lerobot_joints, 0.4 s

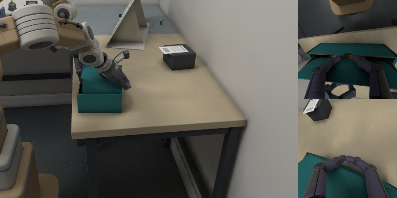R joints 114 7 -123 87 -31 -12 -104, 571 -14 57, 57 38 -73, 22 -92 -31, 0, tips 0 -11 141, 0 2 138. L joints 124 -2 -110 94 -60 17 96, 411 8 78, 19 -14 -97, 8 99 -13, 29, tips 0 22 146, 0 -24 146. Torso joints 373. Base. Camera 446 -1065 636, 16 84 -52, 99 -16 5
{"right_j1.pos": 113.8, "right_j2.pos": 6.8, "right_j3.pos": -123.4, "right_j4.pos": 87.2, "right_j5.pos": -31.1, "right_j6.pos": -11.7, "right_j7.pos": -104.3, "right_grip.pos": 0, "right_thumb_x.pos": 0.0, "right_thumb_y.pos": -11.0, "right_thumb_z.pos": 141.2, "right_index_x.pos": 0.0, "right_index_y.pos": 2.3, "right_index_z.pos": 138.3, "left_j1.pos": 124.5, "left_j2.pos": -2.4, "left_j3.pos": -109.9, "left_j4.pos": 94.1, "left_j5.pos": -59.6, "left_j6.pos": 16.7, "left_j7.pos": 95.7, "left_grip.pos": 23, "left_thumb_x.pos": 0.0, "left_thumb_y.pos": 21.7, "left_thumb_z.pos": 145.5, "left_index_x.pos": 0.0, "left_index_y.pos": -23.9, "left_index_z.pos": 146.5, "t1.pos": 373.5, "forward.pos": 0.0, "left.pos": 0.0, "turn_left.pos": 0.0}

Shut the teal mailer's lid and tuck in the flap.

{"right_j1.pos": 121.7, "right_j2.pos": 8.6, "right_j3.pos": -117.8, "right_j4.pos": 86.2, "right_j5.pos": -40.6, "right_j6.pos": 3.9, "right_j7.pos": -98.7, "right_grip.pos": 25, "right_thumb_x.pos": 0.0, "right_thumb_y.pos": -24.5, "right_thumb_z.pos": 146.4, "right_index_x.pos": 0.0, "right_index_y.pos": 22.8, "right_index_z.pos": 146.8, "left_j1.pos": 124.0, "left_j2.pos": -2.3, "left_j3.pos": -110.1, "left_j4.pos": 94.4, "left_j5.pos": -59.4, "left_j6.pos": 15.8, "left_j7.pos": 95.8, "left_grip.pos": 23, "left_thumb_x.pos": 0.0, "left_thumb_y.pos": 23.4, "left_thumb_z.pos": 145.8, "left_index_x.pos": 0.0, "left_index_y.pos": -22.0, "left_index_z.pos": 146.5, "t1.pos": 373.5, "forward.pos": -0.1, "left.pos": 0.0, "turn_left.pos": 0.0}
